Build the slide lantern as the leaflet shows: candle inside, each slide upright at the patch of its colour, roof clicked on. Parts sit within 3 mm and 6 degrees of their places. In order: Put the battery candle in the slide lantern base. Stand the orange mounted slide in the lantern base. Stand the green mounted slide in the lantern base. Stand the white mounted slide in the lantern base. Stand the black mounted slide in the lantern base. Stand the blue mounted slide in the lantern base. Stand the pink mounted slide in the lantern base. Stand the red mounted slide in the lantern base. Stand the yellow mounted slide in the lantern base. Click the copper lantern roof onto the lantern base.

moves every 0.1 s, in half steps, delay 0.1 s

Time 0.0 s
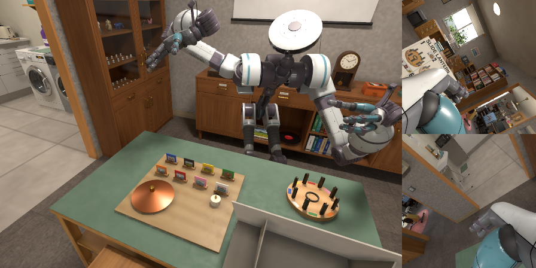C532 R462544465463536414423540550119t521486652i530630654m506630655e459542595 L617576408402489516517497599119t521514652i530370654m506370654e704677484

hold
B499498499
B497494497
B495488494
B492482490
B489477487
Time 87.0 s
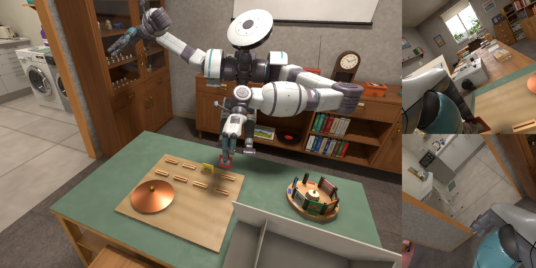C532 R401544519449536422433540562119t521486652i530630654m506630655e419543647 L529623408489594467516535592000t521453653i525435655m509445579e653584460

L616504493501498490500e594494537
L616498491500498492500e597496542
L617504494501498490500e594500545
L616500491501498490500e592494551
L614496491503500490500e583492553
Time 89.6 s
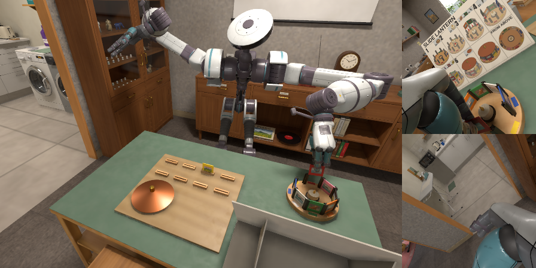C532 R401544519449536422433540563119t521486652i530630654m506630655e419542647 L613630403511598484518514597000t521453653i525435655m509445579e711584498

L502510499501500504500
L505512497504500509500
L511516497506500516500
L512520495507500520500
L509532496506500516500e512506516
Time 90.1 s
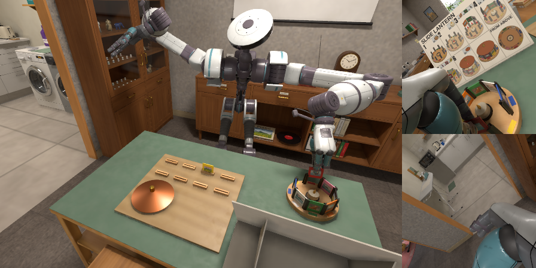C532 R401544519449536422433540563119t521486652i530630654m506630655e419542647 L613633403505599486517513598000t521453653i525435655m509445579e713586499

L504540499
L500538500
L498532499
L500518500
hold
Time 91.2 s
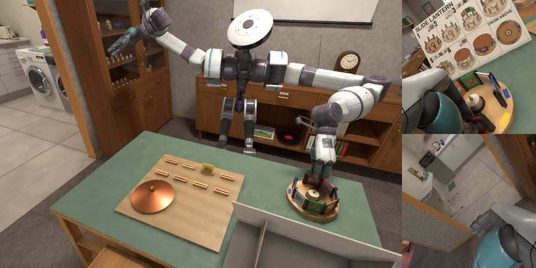C532 R401544519449536422433540563119t521486652i530630654m506630655e419542647 L614643402498599489517511598000t521453653i525434655m509445579e715589501

Lt501501500
L500494500i500499500
L500476500t500505499i499495499m500500501
L494456500t500508499i498490499m500501506
L463446507496500501500t500506500i499492500m500500507
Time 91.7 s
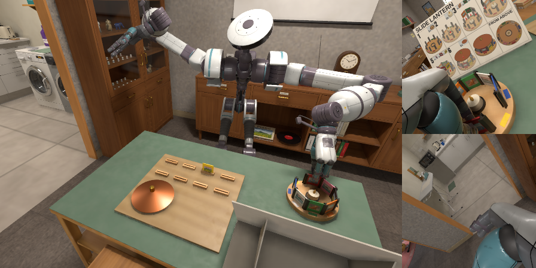C532 R401544519449536422433540563119t521486652i530630654m506630655e419542647 L614641402498599489517511598000t521456653i525432655m509445580e715588501

L428450516491500502500t500503501m500500509e473480468
L401466522483502502500t500499501
L390480525479502503500m500501504
L385494528478500507500m500500503e452512448
L385498528480500507500e442510444
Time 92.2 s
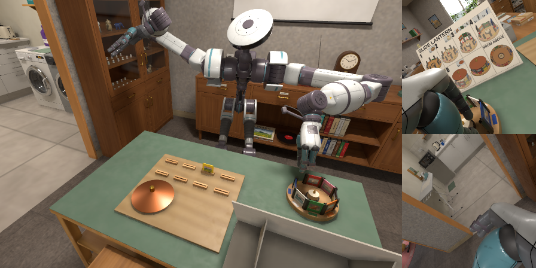C532 R401544519449536422433540563119t521486652i530630654m506630655e419542647 L596631406496598479517522596006t521461653i524424655m509446590e708586493

L384500525488502507500m500499502e431506439
L384500523495502505500e424502437
L385502521499502504500e414504434
L385500521501502504500e411502437
L385502521501502504500e404504442
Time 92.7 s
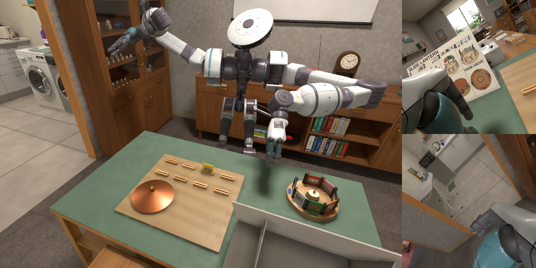C532 R401544519449536422433540563119t521486652i530630654m506630655e419542647 L566630412491595469516532593005t521460653i524424655m509445593e690587478

L385496521501500504500e403498446
L384502523506500502500e396498448
L383504521511502499500e388496452
L382498517518502494500e375482457
L384504517523502490500e369482462
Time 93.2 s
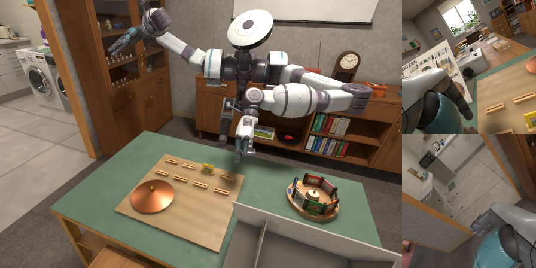C532 R401544519449536422433540563119t521486652i530630654m506630655e419542647 L536630417489596474517528595005t521460653i524424655m509445593e663587464

L390506517524502488500e374488469
L403510516520500489500e388490479
L433518511
L463524507502500499500
L487518503
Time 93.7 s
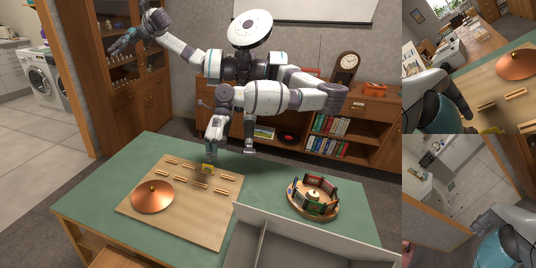C532 R400544519449536422433540563119t521486652i530630654m506630655e419542647 L511633422497600491519509598005t521460653i524424655m509445593e634584457

L498506499
L500500500500500500500
hold
L500500500
L502504501
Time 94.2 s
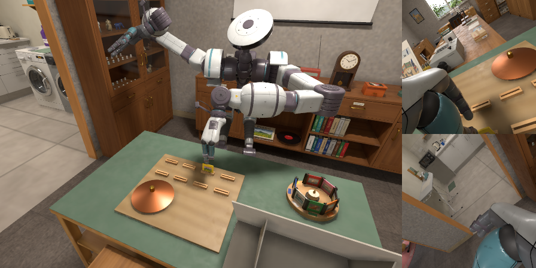C532 R401544519449536422433540563119t521486652i530630654m506630655e419542647 L509635422497600491519509598005t521460653i524424655m509445593e632585457

L502516499
L501528498
L499538498
L498540499t500497500i500502500e500518500
L500536500t500494500i500505500e500514500
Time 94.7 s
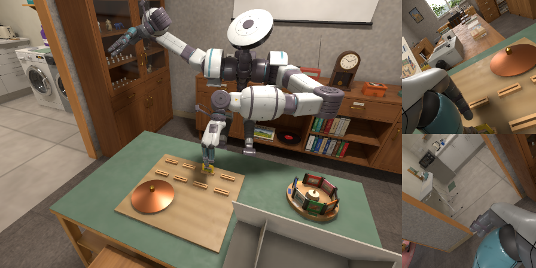C532 R401544519449536422433540563119t521486652i530630654m506630655e419542647 L509640422497600491519509598005t521460653i524424655m509445593e632589456

L500526500e500510500
L500514500t500494500i500505500
Lt500495500i501505500
Lt500495500i501506500
Lt500499499i500503499
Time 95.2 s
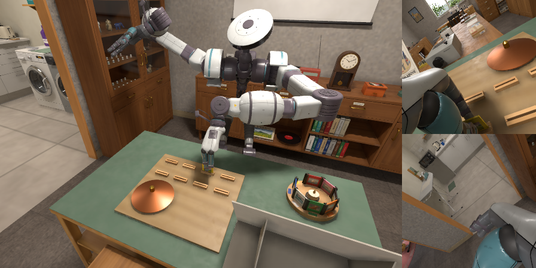C532 R401544519449536422433540563119t521486652i530630654m506630655e419542647 L509646422497600491519509598000t521453654i524430655m509445593e632591456

Lt501496498i501504498m500501499
Lt501492497i501507497m500501496
L500498500t501490497i501508497
L502482501m500500496
L502460501m500500496
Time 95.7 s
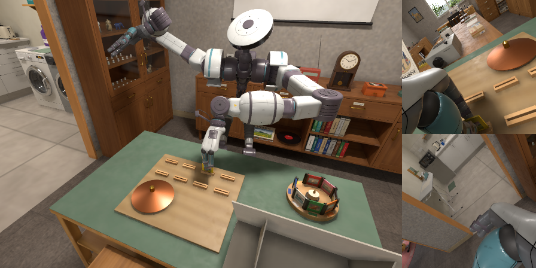C532 R401544519449536422433540563119t521486652i530630654m506630655e419542647 L509646422497600491519509598000t521451653i525432655m509446590e632591456

L508436500498498501500m500500496e506466502
L519422499495494503500m500500496e518458503
L549418494486490507500e552464507
L578430494479486511500m500500496e581476513
L604452490476482512500e598486520
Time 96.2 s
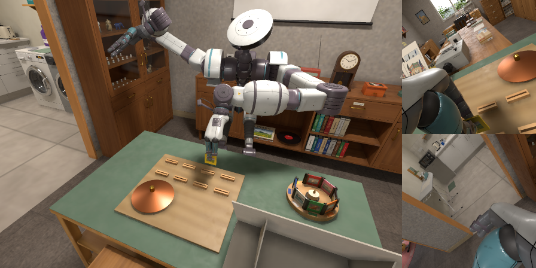C532 R400544519449536422433540563119t521486652i530630654m506630655e419542647 L514630421495599486515514598000t521451653i525432655m509446584e637584457

L615478489479478511500m500500497e597496523
L618494483486476505500m500499498e593504524
L617502481494474498500e576502524
L615504479499470496500e566498524
L614500476499468496500e560494524
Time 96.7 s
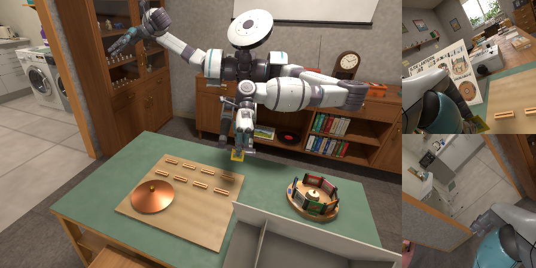C532 R401544519449536422433540562119t521486652i530630654m506630655e419543647 L542623417493595470495530595000t521451653i525432655m509445580e661582463

L616502475501466496500e562500524
L615502472501466496500e554500524
L611502469506466493500e546498522
L608502466513466491500e536492520
L600502466523468490500e524492512
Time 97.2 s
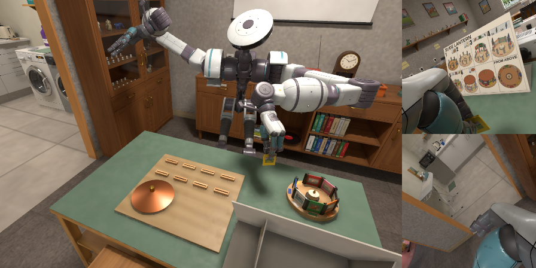C532 R401544519449536422433540562119t521486652i530630654m506630655e419542647 L572623411503595470469530590000t521451653i525432655m509445580e676582470

L592502466528470489500e516492508
L587504469527474491500e513496507
L582504470525478492500e516492510
L563514479516484494500
L538516487507490496500
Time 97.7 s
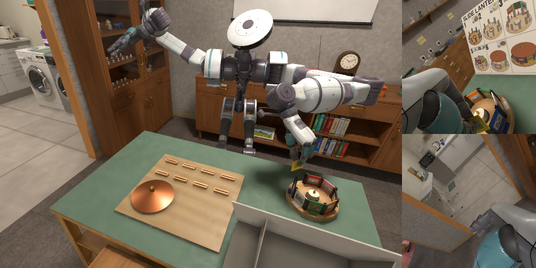C532 R401544519449536422433540563119t521486652i530630654m506630655e419542647 L596624404515599493449513585000t521451653i525432655m509445580e681580473

L516514494
hold
hold
hold
L497504503496500499500
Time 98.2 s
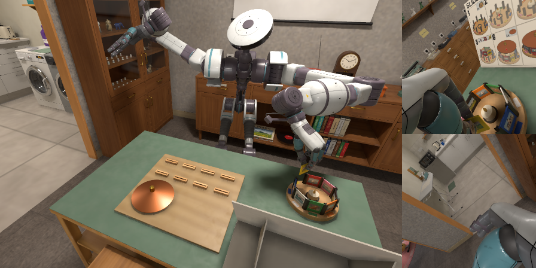C532 R401544519449536422433540563119t521486652i530630654m506630655e419542647 L601627402517599497446512583000t521451653i525432655m509445580e683581473

L495510505493500496500
L495514505493500496500
L495512503495500497500
L496510501
L496510499
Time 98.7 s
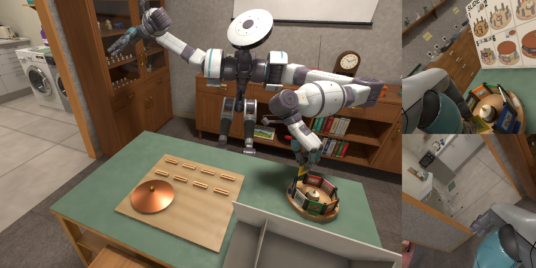C532 R401544519449536422433540563119t521486652i530630654m506630655e419542647 L600629403519598493446516583000t521451653i525432655m509445580e682582473

L497508497
L497508497
L496508499499500502500
L500508500499500504500
L503510503496500507500
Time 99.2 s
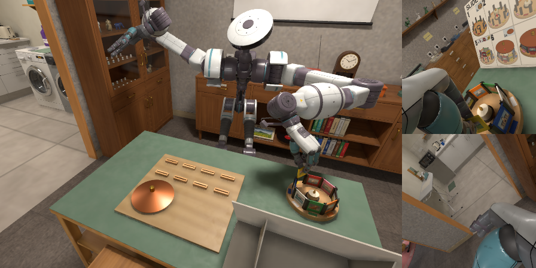C532 R401544519449536422433540563119t521486652i530630654m506630655e419542647 L599631402519598492446517582000t521451653i525432655m509445580e681584472

L507514504495500511500
L511518505493500517500e534512521
L513520505493500519500
L509530504495500513500
L504542501
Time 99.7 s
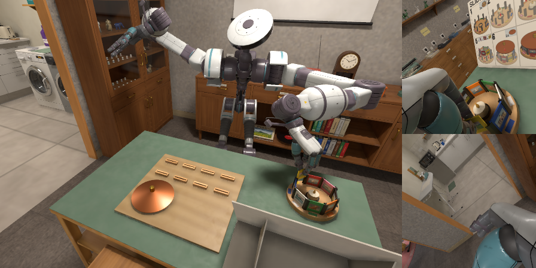C532 R401544519449536422433540563119t521486652i530630654m506630655e419542647 L601635403508599488444515582000t521451653i525432655m509445580e688587476

L499540498
L500532500
L500516500
hold
L500500500
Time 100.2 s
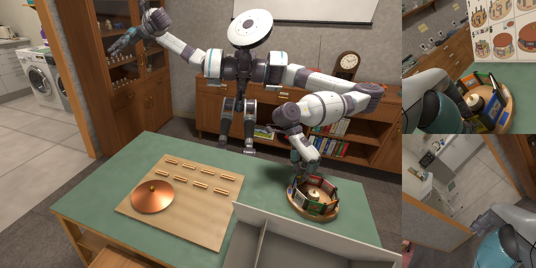C532 R401544518449536422433540563119t521486652i530630654m506630655e419542647 L601643403506599487444514582000t521451653i525432655m509445580e689591477

hold
Lt501494498i501506498m500499499
L500502500t500498499i500502499m500500499
Lt500501500i500499500m500501500
Lm500501501
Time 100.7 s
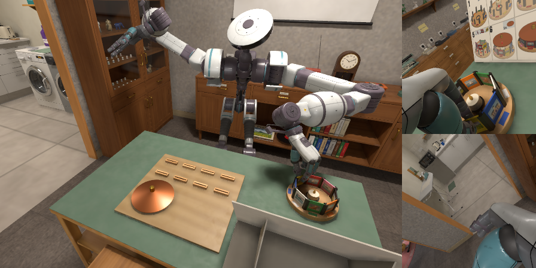C532 R401544519449536422433540563119t521486652i530630654m506630655e419542647 L601643403506599487444514582000t521451653i525432655m509444579e689591477

Lt500501500i500499500
Lt500501500i500499500
L500494500t500503500i499497500
L500476500t500507500i499493500m500500502e502482501
L494454500i499494500m500503505e497474497
L468442498498508499500m500501509e479474486
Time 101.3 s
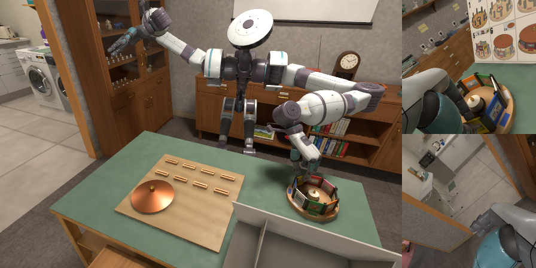C532 R401544519449536422433540563119t521486652i530630654m506630655e419542647 L601640403506599487444514582001t521457653i524426655m509445581e689590477

L435444495497518497500i500499500m500499506e461476475
L407460492493528496500t501504500i500497500m500500505e454478471
L394474493488534497500t500507500i499494500m500500503e448488470
L394490495484536498500t500507500i499494500m500500503e451498473
L400498496482536497500m500499502e460500479
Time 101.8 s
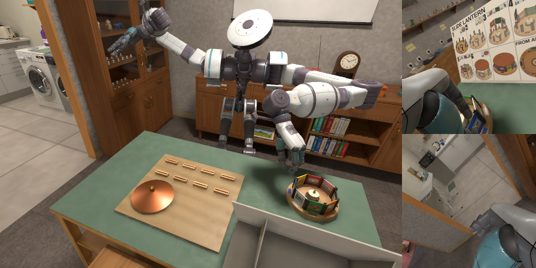C532 R401544519449536422433540563119t521486652i530630654m506630655e419542647 L581629401505598480462521590010t521464653i523420655m509447590e680584472

L405498494482536497500m499499502e463498482
L406500494482538497500e465504483
L406506494487538495500e463504482
L407502492490538491500m500500501e461502482
L407498492492538490500e457494483
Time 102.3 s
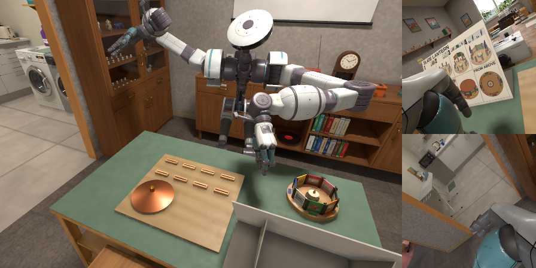C532 R401544519449536422433540563119t521486652i530630654m506630655e419542647 L557629399501594466493534594015t521467653i523417655m508446592e669584466

L410506495497540489500e455494484
L411498491497540489500e456488486
L413502494497538489500e457496484
L413502494495538488500e452492485
L415502492497538489500e452490487
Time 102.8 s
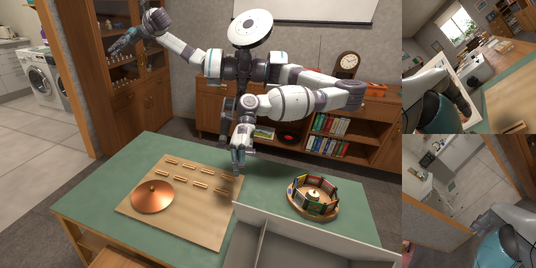C532 R401544519449536422433540563119t521486652i530630654m506630655e419542647 L534629398501593463528536589015t521467653i523417655m508446593e657582462

L414496490497540489500e451484489
L415504494497540487500e447492488
L413502494495538486500e447494488
L413500492495538488500e445492490
L411502491497538487500e436486491
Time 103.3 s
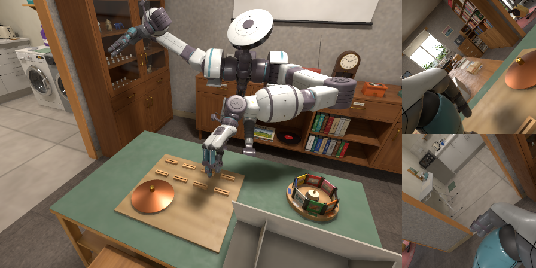C532 R401544519449536422433540563119t521486652i530630654m506630655e419542647 L511629395500592460560532573015t521467653i523417655m508446593e643578459

L409498491499538487500e433478495
L409502493502538486500e427484495
L409502491504538485500e420486498
L408500488506536485500e407484500
L404498489506536485500
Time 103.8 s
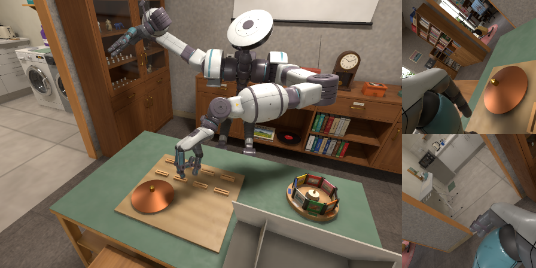C532 R401544519449536422433540563119t521486652i530630654m506630655e419543647 L488629393500592461584521549015t521467653i523417655m508446593e624574457

L397502490506536485500
L393506489505536487500
L395510489503532490500
L406514490502528494500e387538522
L434520493499520496500e418526522
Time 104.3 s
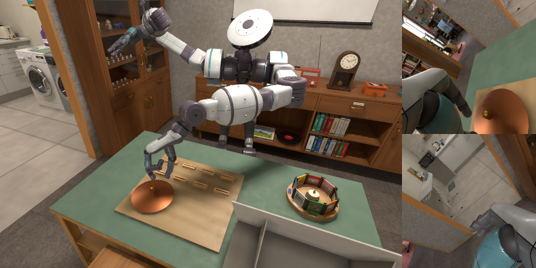C532 R401544519449536422433540563119t521486652i530630654m506630655e419542647 L462630391500594466597508523015t521467653i523417655m508446593e595578460

L464524497498512499500
L488516499
hold
hold
hold
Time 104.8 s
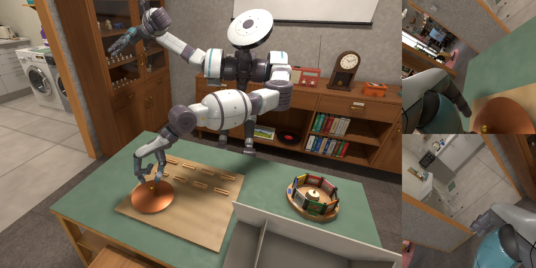C532 R401544519449536422433540563119t521486652i530630654m506630655e419542647 L456634390498594465599507515015t521467653i523417655m508446593e583582462

hold
hold
L500524500
L500546500t500499500i500502500
L500556500t501496500i501505500
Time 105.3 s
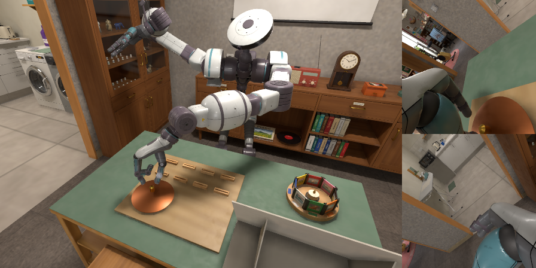C532 R401544519449536422433540563119t521486652i530630654m506630655e419542647 L455637390498594465599508515015t521467653i523417655m508446593e583583462

L499542498
L500526500t500496500i500505500
Lt500497500i500505500
Lt500502500i500505500
Li500505500
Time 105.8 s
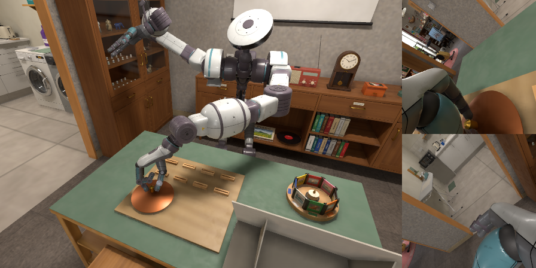C532 R401544519449536422433540563119t521486652i530630654m506630655e419542647 L455644390498594465599508515007t521463653i524424655m508446593e583589462

Li501505500
Lt500498500i500502499
Lt501493499i501505498m500500498
Lt501488498i501508497m500501496
Lt501488497i502510496
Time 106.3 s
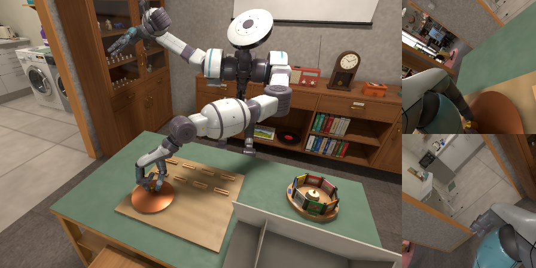C532 R401544519449536422433540563119t521486652i530630654m506630655e419542647 L455645390498594465599507515006t521463653i524429654m508446592e583589462

Li502511496m500500496
L500496500m500500496
L500478500m500500496
L504452499m500500496e504468499
L519426499498502501500
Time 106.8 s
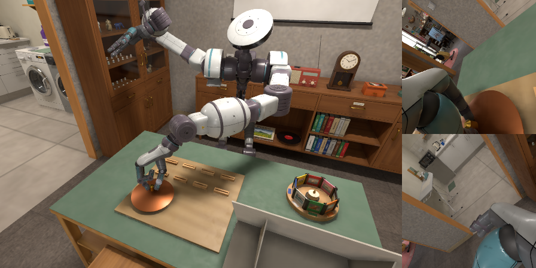C532 R401544519449536422433540563119t521486652i530630654m506630655e419542647 L455642390498594465599507515004t521462653i525429654m508446586e583588462

L541412500m500500496
L572420500497502503500
L596438498495502505500i501510497m500500496e617458479
L612460498495502505500
L620476500497504503500m500499498
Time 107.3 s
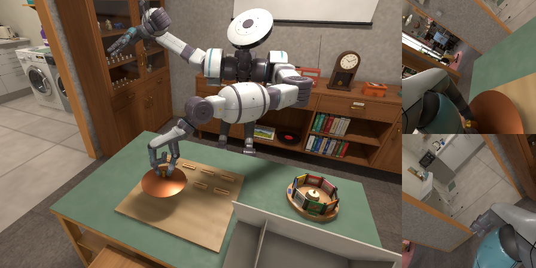C532 R401544519449536422433540562119t521486652i530630654m506630655e419542647 L471624390495592461599511513004t521462653i524429654m509446580e599577459

L622492499e624500491
L621498497501504498500e620498500
L620500498e611502504
L620500498503504497500e607506509
L623500497505504497500e606504515
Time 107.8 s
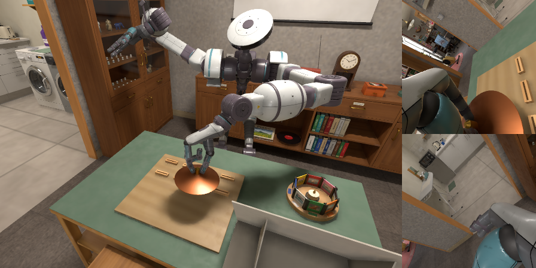C532 R401544519449536422433540562119t521486652i530630654m506630655e419542647 L501621390494591459599511510005t521462653i524429654m509445579e631575457

L621500497507504496500e597508517
L621500497e596512521
L620504498505502497500e595514525
L623502497505504497500e595508531
L622502499507504498500e587512531
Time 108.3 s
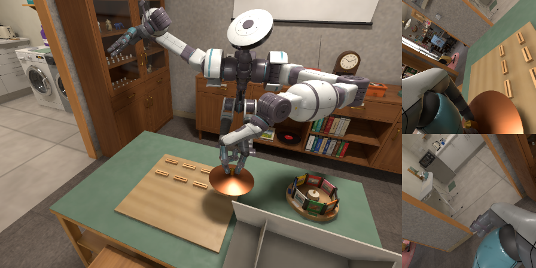C532 R401544519449536422433540562119t521486652i530630654m506630655e419542647 L532621389495592462599509508005t521462653i524429654m509445579e657577462

L621500497505504497500e584512534
L620502498505504497500e580516535
L621500497e579514539
L621502497504502499500e578516543
L621500497502504499500e571512544
